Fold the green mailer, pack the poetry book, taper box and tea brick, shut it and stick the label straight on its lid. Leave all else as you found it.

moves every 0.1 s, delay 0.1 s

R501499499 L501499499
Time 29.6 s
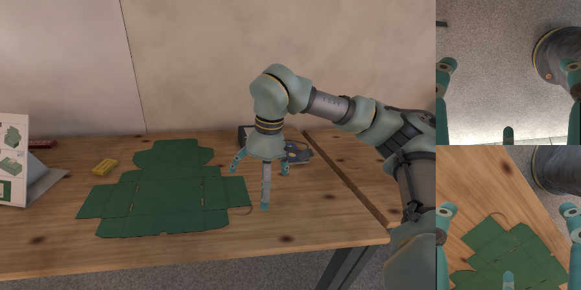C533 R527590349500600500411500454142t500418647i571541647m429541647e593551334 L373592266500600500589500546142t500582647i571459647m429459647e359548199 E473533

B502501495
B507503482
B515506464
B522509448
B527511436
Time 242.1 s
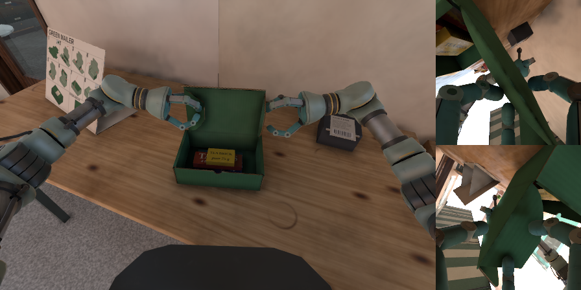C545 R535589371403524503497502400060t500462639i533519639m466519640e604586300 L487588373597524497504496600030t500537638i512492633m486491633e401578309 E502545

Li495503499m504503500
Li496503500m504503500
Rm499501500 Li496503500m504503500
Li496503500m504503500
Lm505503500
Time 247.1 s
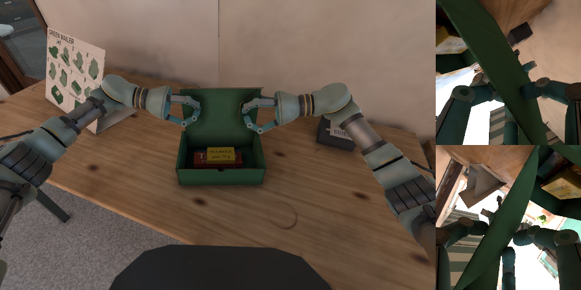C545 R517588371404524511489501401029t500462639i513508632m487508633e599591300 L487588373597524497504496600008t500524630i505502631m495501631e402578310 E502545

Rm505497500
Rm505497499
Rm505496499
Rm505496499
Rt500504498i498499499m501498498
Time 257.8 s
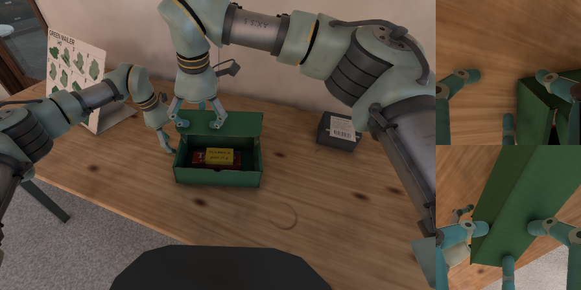C545 R488579353501599517493517402058t500463639i532518639m468519639e554531320 L463621379534594503584468544084t500550647i544475647m456475647e407563316 E502545

hold
R500505499496500500500 L506500492
R499511499494500500500 L510501487
R499517497497500500500m500499500 L510501486
R500520494504500500500i500499500 L505500491
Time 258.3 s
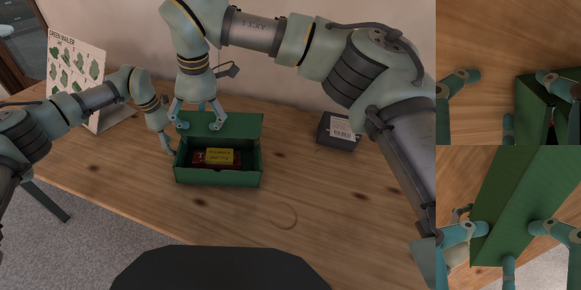C545 R488581353501599512493512401058t500463639i532519639m469519639e553532320 L465622377534594503584468544084t500550647i544475647m456475647e407563316 E502545

R500522493512500499500 L502499495
R501524492516500499500m499498500e508520503
R501526492519500499500e507521503
R501527491521500499500i499499499m498499500
R500525491519500499500e502510501
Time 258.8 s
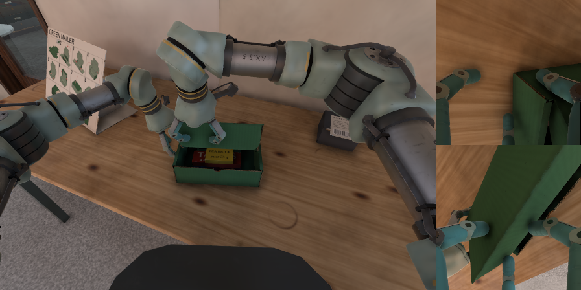C545 R488590350502595530494530405058t500463638i532519639m469519638e556538321 L465621376534594503584468544085t500551647i544475647m456475647e406563315 E502545

R500524492516500499500e498505501
R500523492515501499500m498497501e495499500
R500522493517501498500i499497500e490495500
R500524493520501498500m497496502e485492499 Lt500498499
R500522494519500498500i499496500e480491498
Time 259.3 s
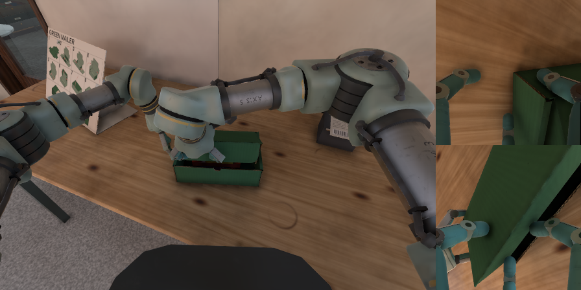C545 R487600346504585553495553416059t500463638i533520638m469520637e555539322 L465622376534594503584468545086t500552647i544475647m456475647e406563315 E502545

R501515497514500499500m497495502e484493498
Lt500497500
Ri498496500m497495502 L502498497500502500500t500496500
R501499502
hold
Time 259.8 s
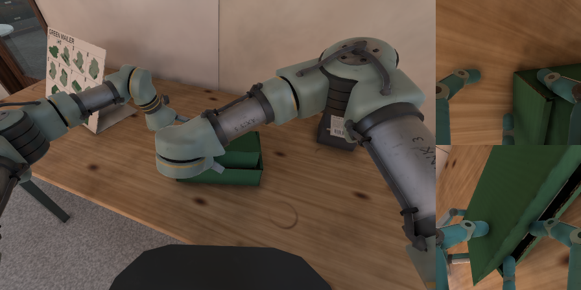C545 R488604345504576565496565424058t500463639i532519639m469520638e550536321 L465621376534594503584468545086t500552646i544475647m456475647e406563315 E502545

Ri499496500m497495502 Lt500496500
R501499502500501500500
R500497500493501501500m496494501e505499500
R500495497486501501500i499496499e510497500 Lt500495500
R499493496480501502500t500501499e512497500
R500494495478500502500
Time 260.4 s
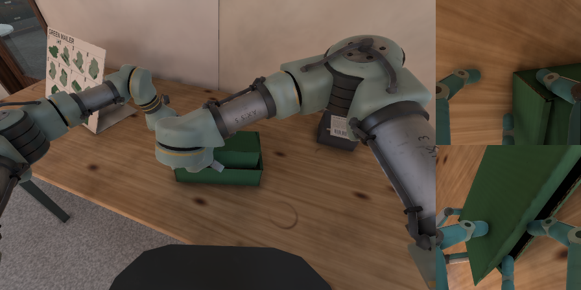C545 R487604344504582557495557418058t500462639i532516639m467518640e551535321 L465621376534594502584468545085t500550647i544475647m456475647e406563315 E502545

R500496495477500502500i500502500
R500498495477500502500t500502500m500497499
R500500496476500502500t500503500i501503500 L501499498t500498500
R500502496476500502500m501498499 Lt500499500
R500504495476500502500t500503500m502500499
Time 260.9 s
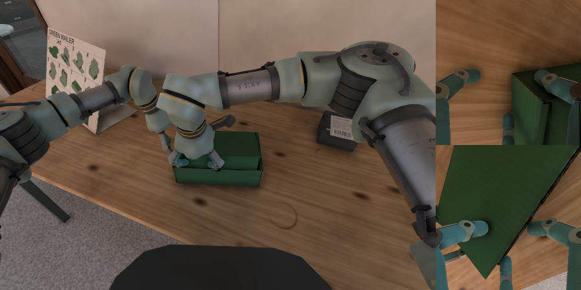C545 R487603342502597526494526404059t500462638i532518638m465515639e555537321 L466621375534594502584468544083t500548647i544475647m456475647e406563315 E502545

R500505495477500502500m502503499
R500507495478500502500 Lt500501500
R501508497480500502500
R501510497486500502500m501501500
R501511498 Lt500501500
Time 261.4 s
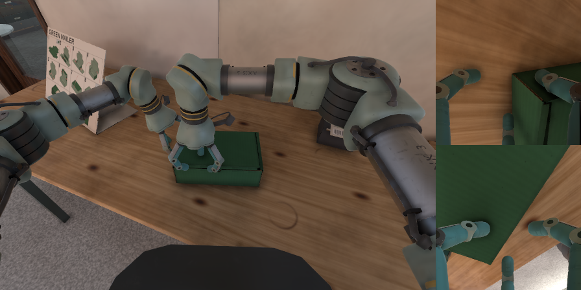C545 R487607339500600493494493400057t500464638i532519638m467518638e554542322 L466622375534594502584468544084t500549647i544475647m456475647e406563315 E502545

R501512498498500500500
R501511498t500499500 Lt500501500
hold
R501507497t500497502
Rt500496503
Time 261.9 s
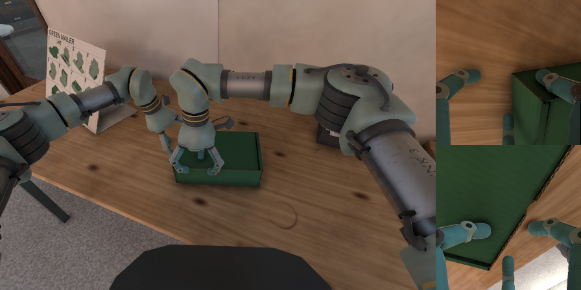C545 R486610340499600491493491401056t500466636i532519638m468518638e554545322 L465622376534594502584468544085t500550647i544475647m456475647e406563315 E502545

Rt500496504
Rt500495505
R502502497t500499502i496498495m504498495 L499497500t500496500i496502499m503502499
R505484498t500502497i495497494 L492486504t500489494i490506493m510506493
R511466500499498499500t500503498i498499500m501499500 L483473507t500488493i489506493m510506493
R531459507503494498500t500506497i494496499m506497499 L473456506t500489491i489506488m511506489
R552468512506490497500t500509496i488493496m512493495 L468445499500499501500t500487491i489506491m511506491
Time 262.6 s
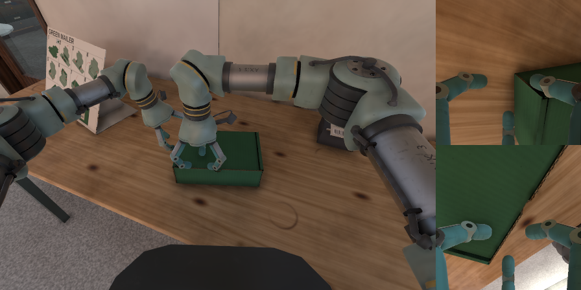C545 R489603339500600490494490401049t500468634i528517635m471516635e555542321 L462617377534594502584468544061t500539641i533481640m466481641e405561315 E502545

R569483516507488495500t500497500i500500497m501500497 L465439490499496501500i490505494m510506493
R575491518508487495500t500496501 L468442481498491502500i492504498m508505497
R575495519508486494500 L477459468497483504500t500498499
R575495519508486494500t500499500 L486476457495475506500t500497499
R574495519508485494500t500500499 L495490449494470507500t500503502
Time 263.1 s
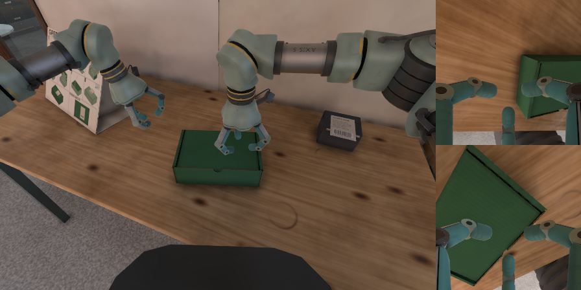C545 R517597348508600502513501401046t500468633i527516632m474515632e575532318 L449595371531595505579472555034t500527633i521488633m479488632e394547309 E502545

R575494519509486494500m499500500 L499495448493467508500t500499499i495503498m505503498
R575495519509486494500 L501497448493467508500t500496499i500501500m501500500
R576495519509486494500 L501497448493467508500t500495498i498502499m502501499
R576495519508486494500 L500497448493468507500t500497500i502499501m498499501
R575495519508486495500 L500497448493468507500
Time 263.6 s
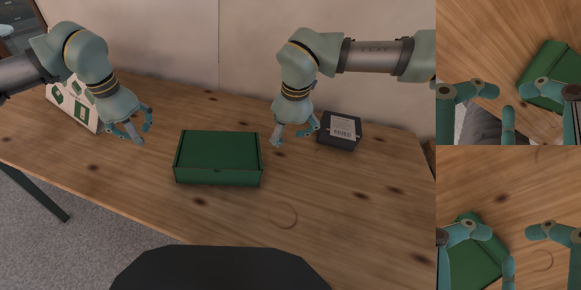C545 R550595357514598517534512407047t500469632i527516632m473516632e597528308 L447593349517598507546486588028t500523632i518490632m482489632e384545301 E502545

R574495518509486495500 L499498448493467507500
R574495519509486494500 L500498448493467508500
R575495518509486494500 L499497449493467508500
R573496518508486494500 L499497452494469507500
R566504516508488495500 L499498466496478505500
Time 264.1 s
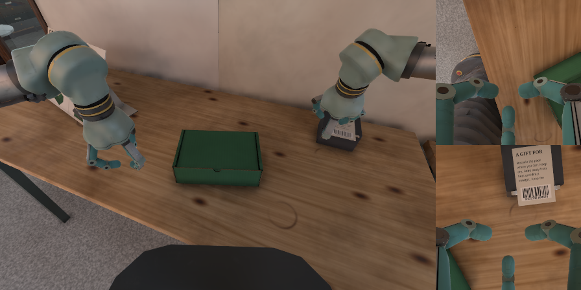C545 R582594367516593532554519418047t500469632i527516632m473516632e616529295 L446593327503600503500497600030t500523633i520489633m480489632e381544298 E502545

R553511513506490496500
R533512508504494497500 L500499495
hold
hold
hold
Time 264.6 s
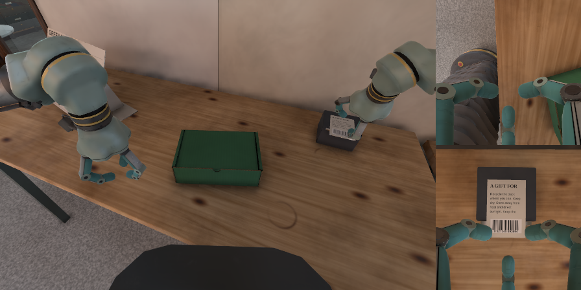C545 R599597372516590540564521426047t500469632i527516632m473516632e624535287 L446592320500600500486500599030t500523633i520489633m480489632e380544298 E502545

R499498498
hold
hold
R500508501
R499518502
R499526504
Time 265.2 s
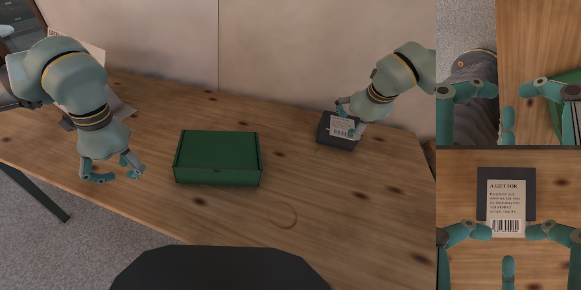C545 R599597372516590541564522426047t500469632i527516632m473516632e625535287 L446592321500600500486500599030t500523633i520489633m480489632e381544298 E502545

R499527504500501500500
R500526505
R501524505501501500500
R502516507
R503508509
